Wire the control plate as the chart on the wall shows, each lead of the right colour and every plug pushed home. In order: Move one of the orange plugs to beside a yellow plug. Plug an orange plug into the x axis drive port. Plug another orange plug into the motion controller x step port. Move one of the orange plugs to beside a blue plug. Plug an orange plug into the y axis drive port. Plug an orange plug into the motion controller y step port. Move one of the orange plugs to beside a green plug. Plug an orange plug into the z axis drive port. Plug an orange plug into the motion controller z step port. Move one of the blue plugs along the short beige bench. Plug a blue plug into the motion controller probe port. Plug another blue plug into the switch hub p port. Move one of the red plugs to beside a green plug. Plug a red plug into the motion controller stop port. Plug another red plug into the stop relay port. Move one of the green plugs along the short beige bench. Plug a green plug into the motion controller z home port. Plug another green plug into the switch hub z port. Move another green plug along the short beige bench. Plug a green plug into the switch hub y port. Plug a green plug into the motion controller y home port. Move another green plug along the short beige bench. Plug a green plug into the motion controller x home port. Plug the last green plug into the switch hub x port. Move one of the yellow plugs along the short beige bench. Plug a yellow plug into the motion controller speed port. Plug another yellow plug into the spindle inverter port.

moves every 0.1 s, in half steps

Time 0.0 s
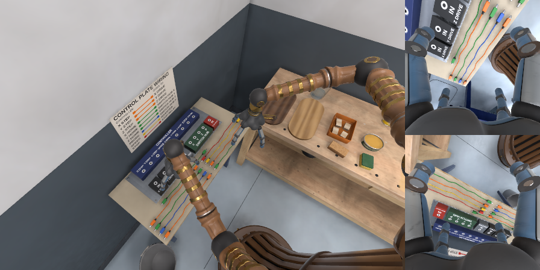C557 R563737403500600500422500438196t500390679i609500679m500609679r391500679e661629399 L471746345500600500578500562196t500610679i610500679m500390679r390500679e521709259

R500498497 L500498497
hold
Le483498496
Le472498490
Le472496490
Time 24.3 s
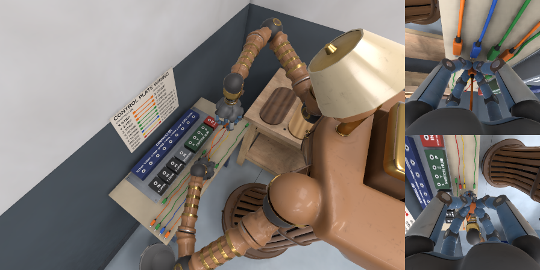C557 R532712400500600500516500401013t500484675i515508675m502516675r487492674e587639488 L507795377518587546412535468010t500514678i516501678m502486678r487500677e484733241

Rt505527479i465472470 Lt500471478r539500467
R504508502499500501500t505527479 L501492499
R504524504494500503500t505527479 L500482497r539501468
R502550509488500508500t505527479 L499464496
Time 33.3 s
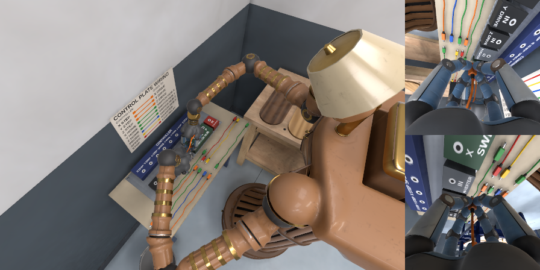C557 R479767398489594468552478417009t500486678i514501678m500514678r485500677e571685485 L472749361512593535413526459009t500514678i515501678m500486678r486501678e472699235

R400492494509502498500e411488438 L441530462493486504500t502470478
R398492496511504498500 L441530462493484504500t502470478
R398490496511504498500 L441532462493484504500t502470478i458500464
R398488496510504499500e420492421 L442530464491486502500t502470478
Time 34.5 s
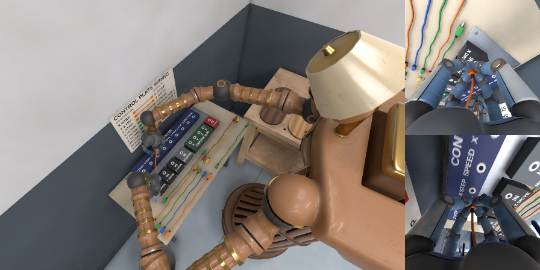C557 R426778396496598482546486412009t500486678i514501678m500514678r485500677e529688438 L431771336500598522431516430009t500515678i515501678m500486678r486501678e477700227

R504526504 L479510486497494503500t502470477
R504510502 L492502494t502470477
Lt502470477
L503498500t502470477
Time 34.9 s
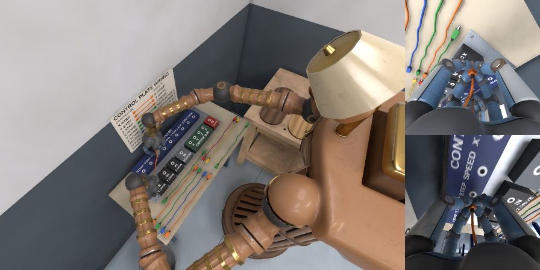C557 R426780396495598483546487412009t500486678i514501678m500514678r485500677e529690437 L428772335499598521432515428009t500514678i515501678m500486678r486501678e477701227

Lt502470477
Lt502470477
Lt502470477
R506496500 Lt502470477
R507496502 L504496504t502470477
Lt502470477
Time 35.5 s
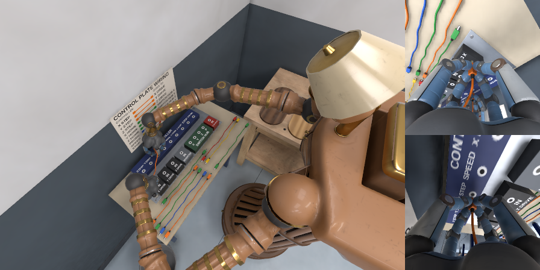C557 R426780396495598483546488412009t500486678i514501678m500514678r485500677e529690438 L428772335499598521432515428009t500515678i515501678m500486678r486501678e477701227

Lt502470478r537502472
L503498500t502470478
Lt502470477e495496507
Lt502470477
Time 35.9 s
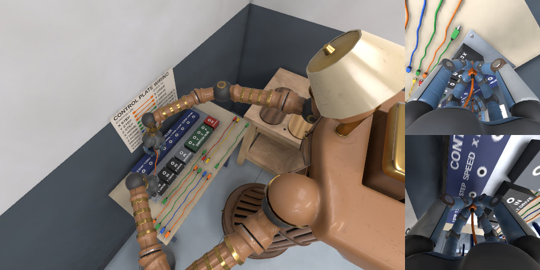C557 R426780396495598483546487412009t500486678i514501678m500514678r485500677e529690438 L428771335499598521432514428009t500515678i515501678m500486678r486501678e477700227

Lt502470477
R504502502 Lt502470477
R503506500501500499500 Lt502470477
R504510499 Lt502470477
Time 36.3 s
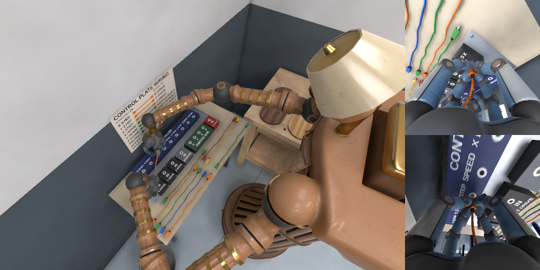C557 R426782396496599484546488412009t500486678i514501678m500514678r485500677e529690437 L428772335499598521432514428009t500515678i515501678m500486678r486501678e477700227

R504510499 Lt502470477
R504512502 Lt502470477
R504514502 Lt502470477
R503520500 Lt502470477
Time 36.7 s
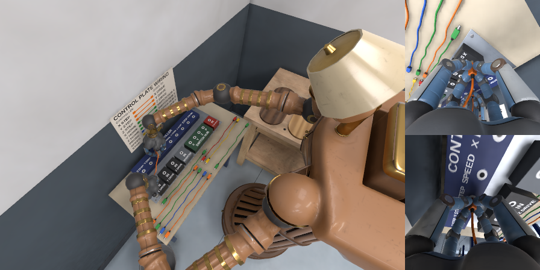C557 R426784396496599484546488412009t500486678i514501678m500514678r485500677e528692436 L429771335499598521432514428009t500515678i515501678m500486678r486501678e477700227

R503524500 Lt502470477i458501464
R504526499 Lt502470477
R503522500 Lt502470477
R503516500 Lt502470477
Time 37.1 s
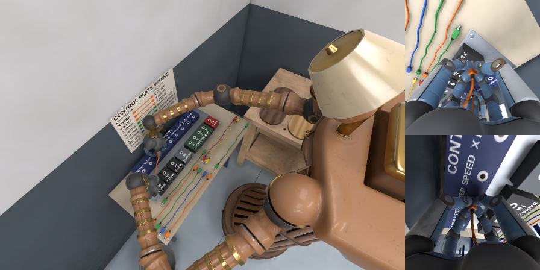C557 R426786396495599484546488412009t500486677i514501678m500514678r485500677e528694435 L429771335499598521432514428009t500515678i515501678m500486678r486501678e477700227

R504506499 Lt502470477
R504502499 Lt502470477
Lt502470477
R504502499 Lt502470477
